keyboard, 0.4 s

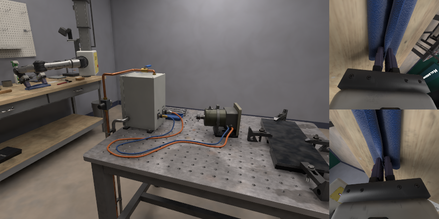R -1342 406 2183, 47 87 -17, -82 50 29, 7. L -1407 407 1999, 47 87 -16, 82 -50 -29, 9. Base. Camera 443, 0 31 95, 100 0 0

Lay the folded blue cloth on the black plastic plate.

R> z23 L> z21
